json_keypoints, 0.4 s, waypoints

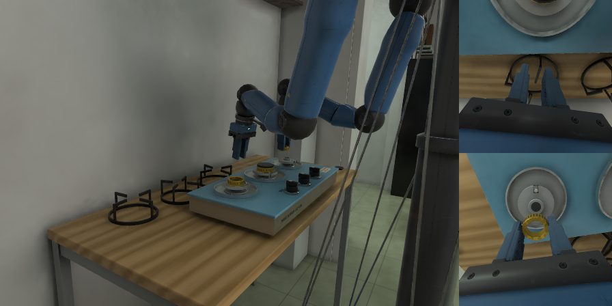R 463 -158 150, 0 0 -100, -20 98 0, 40. L 519 40 131, 16 0 -99, 1 100 0, 24. Base. Camera -281 885 394, 69 -69 -22, -70 -71 2
{"right": {"points": [462.4, -157.9, 269.9, 469.0, -187.8, 150.0, 456.7, -128.8, 149.8]}, "left": {"points": [499.3, 40.4, 249.0, 518.9, 62.1, 130.6, 518.5, 18.4, 130.6]}, "base": [0.0, 0.0, 0.000]}

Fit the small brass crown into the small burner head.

{"right": {"points": [461.4, -154.2, 269.9, 466.7, -179.0, 149.9, 456.1, -129.2, 149.9]}, "left": {"points": [558.6, 50.5, 217.9, 584.7, 71.1, 100.6, 582.6, 27.4, 100.6]}}
